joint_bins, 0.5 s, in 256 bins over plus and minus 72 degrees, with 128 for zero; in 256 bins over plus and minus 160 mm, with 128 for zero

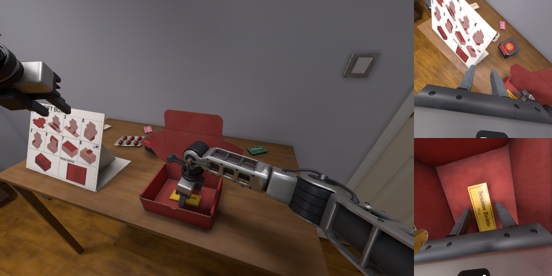R joints 63 5 -75 69 -116 77 -12, 495 60 22, 8 23 -97, 95 -32 0, 56. L joints 103 68 -72 112 -108 94 55, 486 341 359, 62 17 -77, 26 -96 0, 35. Torso joints 382. Base. Head -2 32. Camera 129 -3 497, 85 -3 -53, -4 -100 0

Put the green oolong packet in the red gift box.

142 137 137 146 140 149 143 186 128 128 128 128 128 128 128 80 128 128 128 128 128 128
